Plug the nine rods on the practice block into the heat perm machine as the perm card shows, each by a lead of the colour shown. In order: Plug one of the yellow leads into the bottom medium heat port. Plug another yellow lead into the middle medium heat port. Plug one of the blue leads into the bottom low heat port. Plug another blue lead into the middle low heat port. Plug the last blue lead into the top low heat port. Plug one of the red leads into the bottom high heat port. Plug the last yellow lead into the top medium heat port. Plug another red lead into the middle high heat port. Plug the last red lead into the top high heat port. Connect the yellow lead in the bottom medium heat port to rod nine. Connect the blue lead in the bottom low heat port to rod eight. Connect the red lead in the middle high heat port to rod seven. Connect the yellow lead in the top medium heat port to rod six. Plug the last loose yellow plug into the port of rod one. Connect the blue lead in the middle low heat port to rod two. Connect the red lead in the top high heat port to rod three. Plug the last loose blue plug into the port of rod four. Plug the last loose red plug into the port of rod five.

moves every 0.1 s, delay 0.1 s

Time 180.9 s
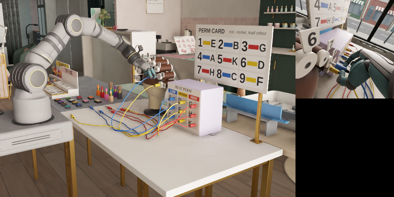C515 R504573621539588526555500417002t515528590i516548592m506537554e423510571

R511501508t503519488i504481486
R511500508t504521487i505479485
R513501509
R514501510t504520488
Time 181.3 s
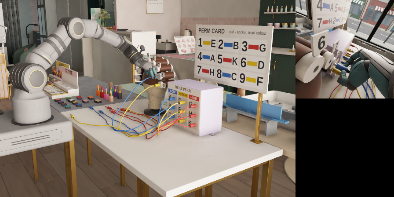C515 R506573623539588526555500417001t514529589i515548592m506537553e425513572

R512501508
hold
hold
hold
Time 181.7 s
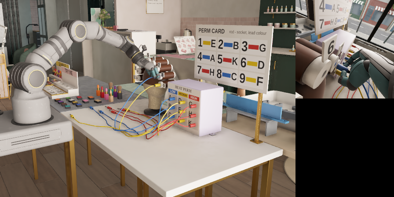C515 R508573624539588526555500416001t512530589i515549592m506537553e427515573

hold
R503500502
R500499499t505516491i504481487m500501500
R499499498t504512494i503485491
Rt503508497i502490495
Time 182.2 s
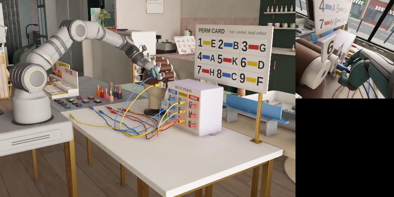C515 R508573624539588526555500417002t513529589i515549592m506538553e426514572

Rt500503499i500496499m500499500
Rt499500500i499500500m500499500
Rt499500499i500501499
R501500500t500499499i500501499
Rt500498499i500502499
Rt500495500i499506499m500500501
